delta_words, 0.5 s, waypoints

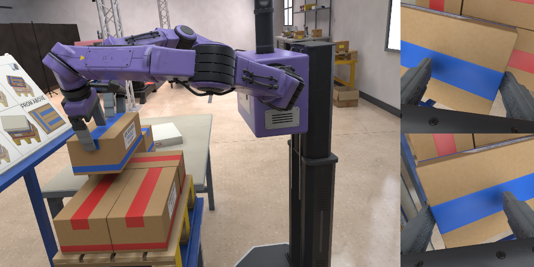R -296 239 970, -3 94 -35, -5 -35 -93, 94. L -306 241 794, 2 93 36, -6 36 -93, 94. Base. Camera 565, -3 32 95, 100 9 0

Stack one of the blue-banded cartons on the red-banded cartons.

R right 2 down 31 near 10 tipnear 2 L right 2 down 31 away 10 tipaway 2 cw 1 B500500500
